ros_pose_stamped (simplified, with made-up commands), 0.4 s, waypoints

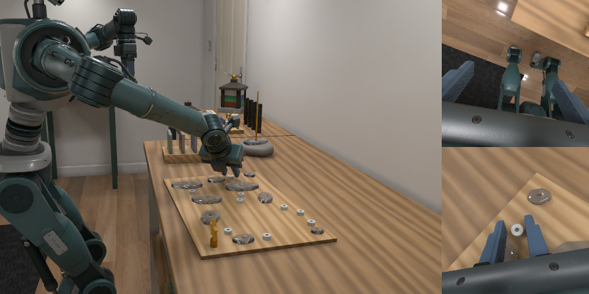R 485 -360 31, 50 50 -71, 71 -71 0, 26. L 309 170 250, 0 0 -100, 0 -100 0, 110. Base. Camera 19 -1359 387, 39 89 -25, 92 -39 2
right_pose: {position: {x: 0.4846, y: -0.3596, z: 0.0312}, orientation: {x: -0.854, y: -0.353, z: -0.352, w: 0.147}}
right_gripper: {position: 0.0264}
left_pose: {position: {x: 0.3090, y: 0.1699, z: 0.2503}, orientation: {x: 1.000, y: 0.001, z: 0.000, w: 0.000}}
left_gripper: {position: 0.1100}
base: {forward: 0.0000, left: 0.0000, turn_left: 0.000}

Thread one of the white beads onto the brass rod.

right_pose: {position: {x: 0.4849, y: -0.3600, z: 0.0226}, orientation: {x: -0.855, y: -0.352, z: -0.352, w: 0.147}}
base: {forward: 0.0000, left: 0.0003, turn_left: 0.000}
